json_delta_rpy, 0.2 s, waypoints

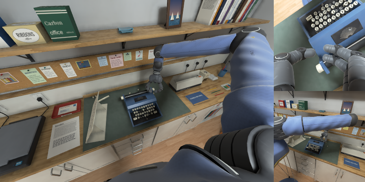R 670 -390 178, -20 15 -97, 59 81 0, 19, tips 0 -21 158, 15 20 160, -15 20 160. Base. Head -20 45. Camera 133 -36 821, 66 -24 -71, -34 -94 0

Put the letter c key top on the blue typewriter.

{"arm": {"position": {"x": 76.0, "y": -56.9, "z": -10.4}, "rotation": {"roll": 0.7, "pitch": 0.7, "yaw": -24.4}, "grip": 0.13, "thumb": {"thumb_x": 0.0, "thumb_y": 0.9, "thumb_z": 0.0}, "index": {"index_x": 0.0, "index_y": -0.5, "index_z": 0.2}, "middle": {"middle_x": 0.0, "middle_y": 0.0, "middle_z": 0.7}}, "base": {"forward": 0.1, "left": 0.0, "turn_left": 0.1}, "head": {"pan": 0.9, "tilt": -0.2}}
